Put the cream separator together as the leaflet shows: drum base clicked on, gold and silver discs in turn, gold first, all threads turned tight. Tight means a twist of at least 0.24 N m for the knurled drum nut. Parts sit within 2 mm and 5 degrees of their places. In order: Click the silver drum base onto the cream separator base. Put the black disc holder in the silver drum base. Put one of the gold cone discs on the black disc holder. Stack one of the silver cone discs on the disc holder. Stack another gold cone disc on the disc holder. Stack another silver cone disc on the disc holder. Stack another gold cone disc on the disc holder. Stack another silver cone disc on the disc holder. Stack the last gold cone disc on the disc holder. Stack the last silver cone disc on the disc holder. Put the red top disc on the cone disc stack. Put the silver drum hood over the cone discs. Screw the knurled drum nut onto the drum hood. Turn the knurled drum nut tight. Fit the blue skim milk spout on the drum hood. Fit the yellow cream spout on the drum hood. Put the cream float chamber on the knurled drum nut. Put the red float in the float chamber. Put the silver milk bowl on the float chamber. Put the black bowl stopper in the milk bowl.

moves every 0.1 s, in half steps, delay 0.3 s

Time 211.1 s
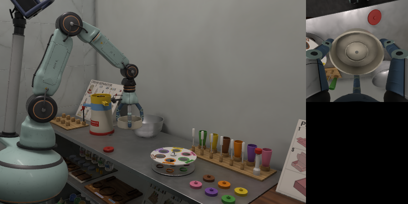C512 R468595616501600500493500600118t500432648i558532647m442533648e404483581

R450460588
R448462590
R448466590
R448468590
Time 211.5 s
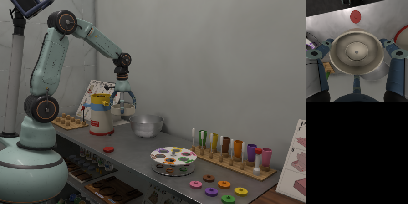C512 R459585632501600500493500600118t500432648i558532647m442533648e401482582

R448466590
R448466590
R448468590
R446466592
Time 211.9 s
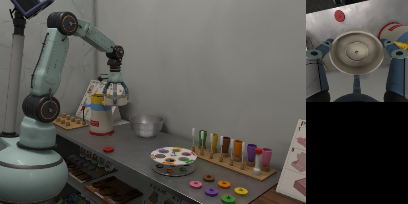C512 R446576654500600500493501600118t500432648i558532647m442533648e400483587

R446466590
R448468590
R448472588
R452494582
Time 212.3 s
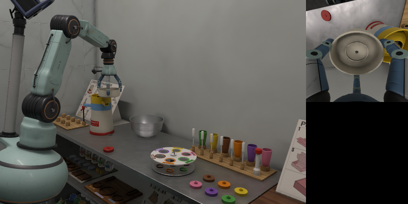C512 R434568674500600499493501600118t500432648i558532647m442533648e401487597

R458516572
R474528544
R488532518
R496522504
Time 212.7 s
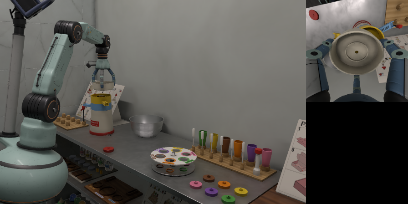C512 R424564690500600499493501600118t500432648i558532647m442533648e400492608

R500510500
hold
hold
R500500500
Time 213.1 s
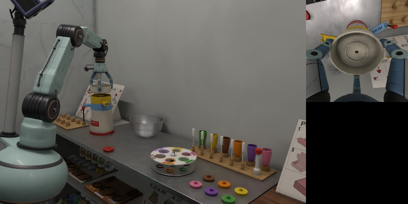C512 R420570697500600500493500600118t500432648i558532647m442533648e400495613

Ri462479497m537478497
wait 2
R498510500
R498520500
R498522500
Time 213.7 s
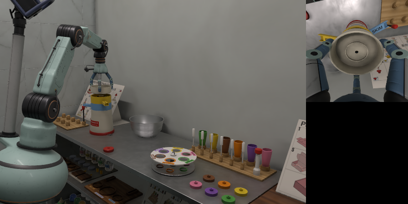C512 R420570697500600500493500600118t500432648i557532647m441532648e400495613

R500520500
R500512498
R500506500
R500502500
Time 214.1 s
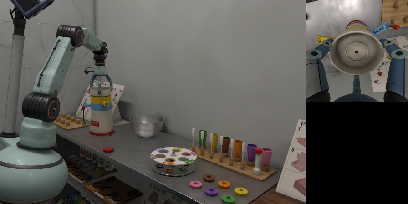C512 R420575697500600500493500600118t500432648i557532647m441532648e400495614

hold
hold
R500500500
R500502500t500519502i472484500m529484500
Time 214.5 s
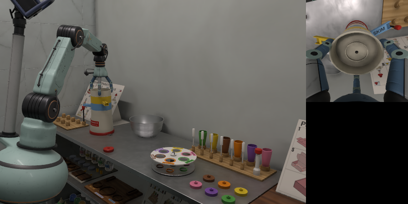C512 R420576697500600500493500600118t500432648i557532647m441532648e400495614

Rt500507501i490494501m510495501
Rt500499500i501501500m499501500
Rt500497500i502502500m497501500
Rt500495500i504502500m496502500
Rt500492499i507504500m493505500
Rt500494499i506504500m496504500
Rt500497499m498503499
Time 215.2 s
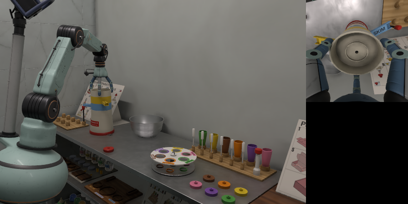C512 R420576697500600500493500600124t500429648i560534647m439534647e400496614

hold
hold
R500498500
R500484500
R502466498t500507500i496498499m505497500
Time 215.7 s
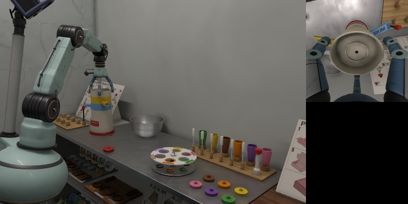C512 R420576697500600500493500600138t500423647i567538647m434538647e400496614

R502438494500502500500t500513500i491495499m511494500
R504422484500506500500i491495500m510494500
R512438452500508500500t500507500i490495500m510494500
R522468422500508500500t500504500i490494500m510494500
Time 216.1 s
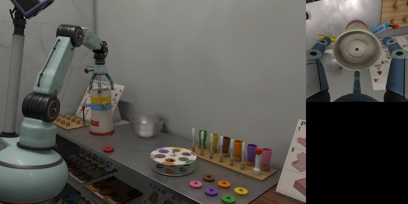C512 R420571696500600500493500600131t500427647i564537647m437537647e400495613

R528500408498508500500t500504500i490494500m510494500
R526528408498506500500t500505500i490494500m510494500
R526544410498506500500t500507500i490494500m510494500
R526548410t500508500i490494500m505497500
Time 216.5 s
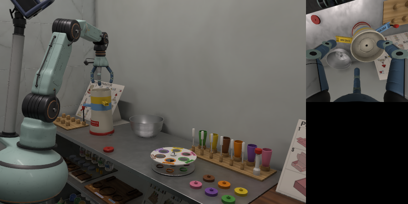C512 R424560681500600501500499600101t500438647i550529647m451528647e399487599

R526548410500504500500t500509500i496498500m504498500
R524548412500506500500t500509500i496498500m504498500
R524550412498506500500t500508500
R524552414498506498500t500501499i493496499m506497499
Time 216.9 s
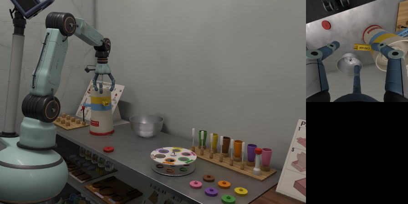C512 R430571661500600501503499600081t500447647i540523647m459523647e397482585

R524556416498506498500t500510498i483490496m517490496
R522560418t500505499i495497499m505497499
R522566422498504500500t500502500i505503501m495503501
R520570428498506500500t500498501
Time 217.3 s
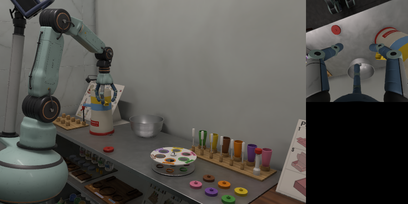C512 R435581645500600501508499600070t500453646i535520646m465521646e394480578

R518576434500508498500
R516580440500506498500
R514586448498506500500
R512592458498508500500
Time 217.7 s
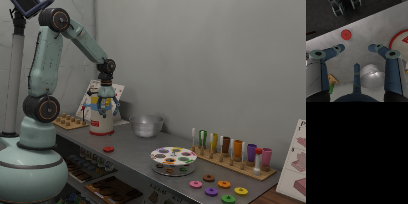C512 R440599626500600501512499599069t500457646i536521647m463521647e395480577

R510590470500506498500
R506580482500504498500
R502560490500504498500
R500540496500504498500
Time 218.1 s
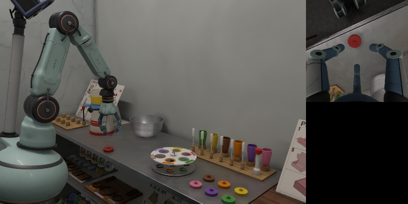C512 R443618617499600500517500599070t500457647i537521647m463522647e405484585

R498520498
R500508500
R500502500500500500500
R500502500
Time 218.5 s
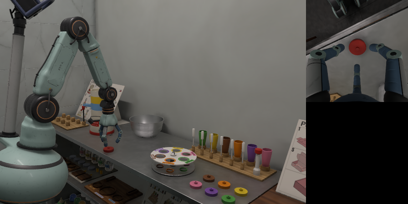C512 R443628615500600500519500598070t500457647i537521647m463522647e412488591

hold
hold
hold
R500508500
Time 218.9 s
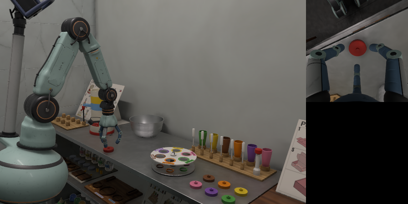C512 R443629615500600500519500598070t500457647i537521647m463522647e412488591

R498518500
R498528500
R498532502
R498526500
R500516500
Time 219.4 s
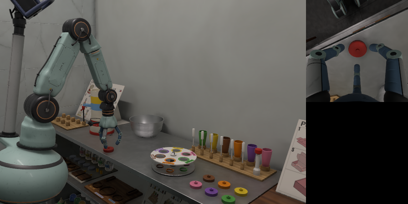C512 R443631615500600500519500598070t500457647i537521647m463522647e415490593

R500508500
hold
hold
Rt500506500i495497500m505497500
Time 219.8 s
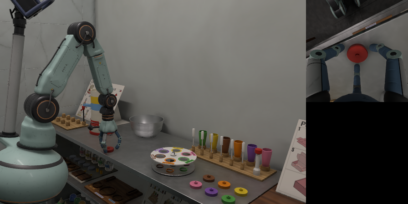C512 R443636615500600500519500598070t500457647i537521647m463522647e418493596

Rt500512500i490494500m510494500
Rt500512500i489494500m510494500
Rt500502499i497498499m503499499
Rt500504499i494496498m506497498
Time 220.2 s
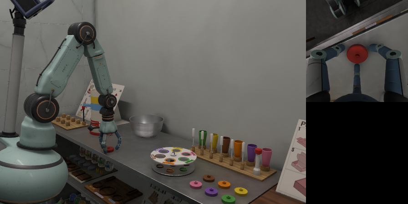C512 R443636615500600500519500598060t500462647i533519647m466519647e418493596

Rt500507497i490494496m510494496
Rt500509498i489494497m511494497
hold
hold
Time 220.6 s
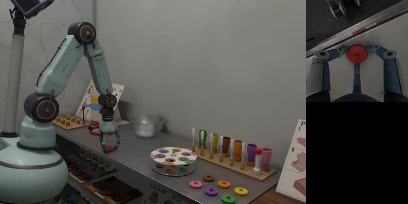C512 R443636615500600500519500598051t500467646i529516646m471517646e418493596

R500484500m510494497
R500464502i489495497
R498438506
R496418514
R494408524
R492404534
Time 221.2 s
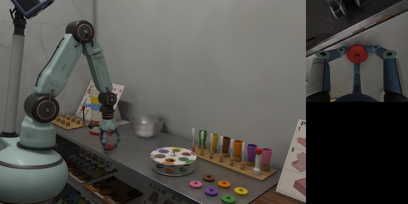C512 R443631616500600500519500598051t500467646i529517646m471517646e412488591

R488408544
R486414552
R484418560
R482422566
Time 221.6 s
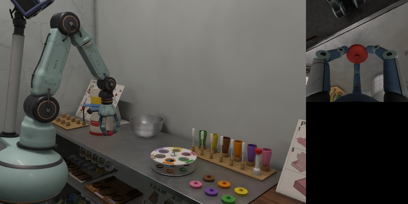C512 R441610622501600500519500598051t500467646i529517646m470517646e399481581

R482428570
R480432576
R478436580
R478438582
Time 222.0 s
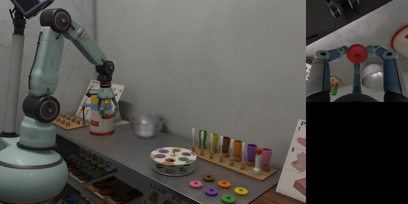C512 R437592635501600500519500598051t500467646i529517646m470517646e394480578

R478442582
R478446584
R478446586
R478446584
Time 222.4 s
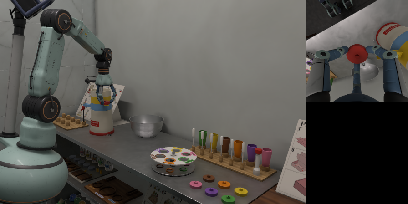C512 R432578652501600500519500598051t500467646i529517646m470517646e396481582

R476446586
R476448586
R476458588
R476472590
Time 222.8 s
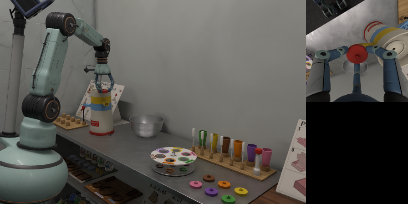C512 R427565671500600499519500598051t500467646i529517646m470517646e398485593

R480506578
R484536560
R492542534
R496534514
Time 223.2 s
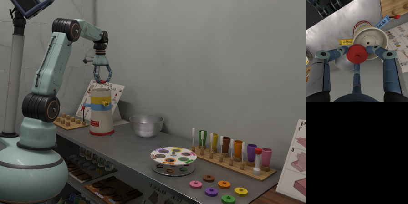C512 R421557690500600499519501598051t500467646i529517646m470517646e399492608

R500520502
R500510500
R500504500
hold
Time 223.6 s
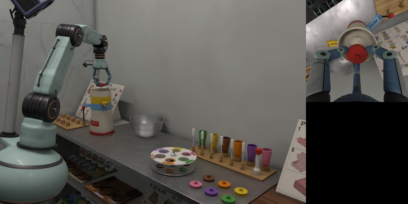C512 R420565697500600500519500598051t500467646i529517646m470517646e400495612

hold
hold
hold
R502512500
R502526498
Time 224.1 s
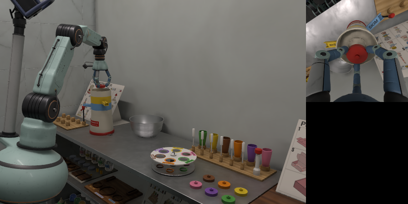C512 R420566696500600500519500598051t500467646i529517646m470517646e400494612

R502536498
R500538500i490494497m511495498
R500532500
R500520500t500506498i492495497m508496498
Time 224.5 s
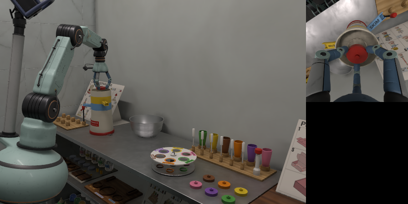C512 R420570696500600500519500598051t500467646i529517646m470517646e400495613

R500510500t500502499i497499499m503498499
Rt500499500i501501500m499500499
Rt500498500i501501500m498501499
R500498500t500499500m499500499
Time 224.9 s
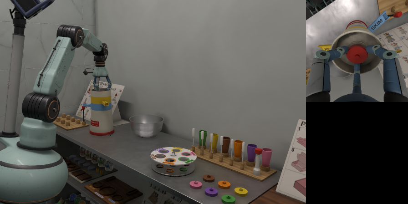C512 R420576696500600500519500598051t500467646i529517646m470517647e400495614

R500494500t500498500i502501500m498501500
R500492500t500496500i503502500m497502500
R500490500
R500488500t500497500
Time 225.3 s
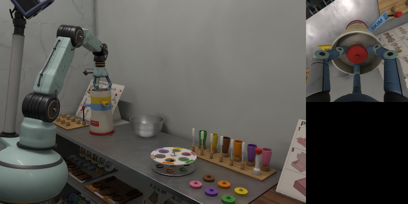C512 R420576696500600500519500598055t500465646i531517646m469518646e400495614

R500478500i501501500
R500468500
R500468500m500500501
R500474500
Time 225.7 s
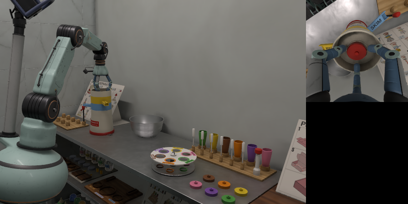C512 R420572696500600500519500598062t500461646i534519646m466520646e400495613

R500484500
hold
hold
R500500500
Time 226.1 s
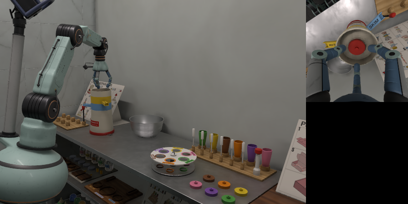C512 R420567696500600500519500598062t500461646i534520646m466520647e400495612

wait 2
Rt500497501i502501501m498501500
Rt500487504i511506503m489506503
Rt500472504i524514503m476514503
Rt500466500i531518500m469518500
Rt500471496i527515497m474515497
Rt500483496
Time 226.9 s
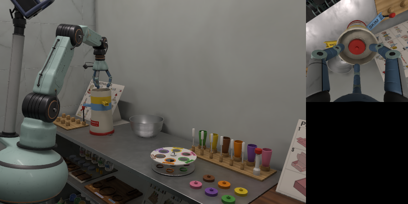C512 R420566696500600500519500598088t500447650i544526650m455526650e400494612

hold
hold
hold
hold
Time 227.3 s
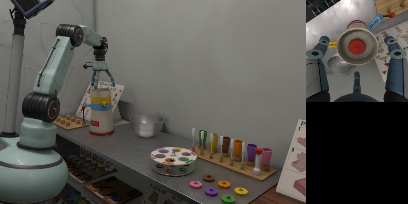C512 R420566696500600500519500598142t500418647i570540647m430540647e400494612

R500494500
R500484500t500506500i495497500m505498500
R504472500t500513500i490494500m510495500
R514464498t500512500i490495500m509495500
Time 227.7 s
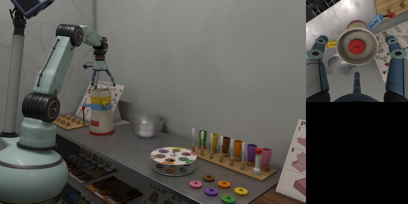C512 R420566696500600500519500598142t500417646i571541647m430540647e400494612

R534468494t500510499i491495499m509495499
R550478490t500506500i491495500m509495500
R560494488t500505500i490495500m509494500
R564508488t500505500i490494500m510494500
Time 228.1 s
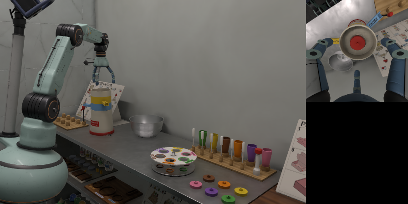C512 R422560696500600500519500598124t500430647i561535647m439535647e400494612

R564518488t500506500i490494500m509494500
R562522490t500508500i490494500m509494500
R562522488t500508500i490494499m510494500
R562522488t500509500i490494495m510494496
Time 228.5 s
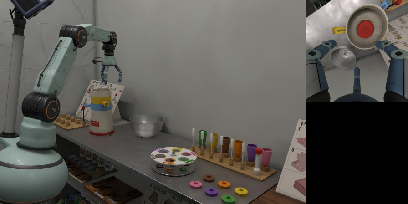C512 R437560693500600500519500598099t500438646i548527647m452528647e406496612

R562522488t500508500i490494491m510494492
R564524488t500508500i488493487m511494487
R562524490t500511495i491495490m510495489
R560524490t500512492i497498495m504498494
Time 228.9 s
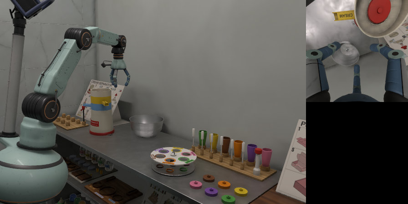C512 R451565690500600500519500598072t500449647i535520642m465520643e411499613

R558528488t500512490i498499499m503498498
R558532488t500511491i499500500m501499499
R556536490t500506499i496498498m504498498
R554538490t500496503i499500500m501500500
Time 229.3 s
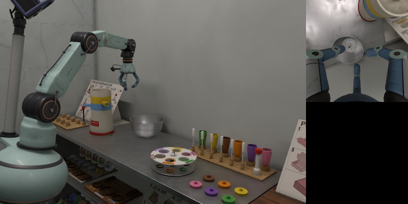C512 R465571688500600500519500598050t500463639i527515633m473516633e418504615

R550542490t500498500
R548546492t500502495i501500501
R542550492t500505495
R540554492t500502499i497498499m503498499
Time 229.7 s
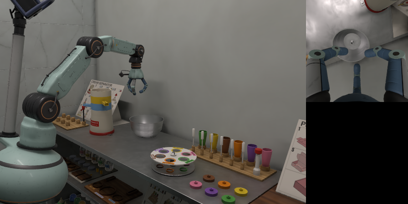C512 R477579686500600500519500598045t500466638i525515632m475515632e424510617

R534556494t500502499i500500499m500499500
R528558494t500500499i497499498m503498498
R522560496t500501499i501501500m499501500
R516560498
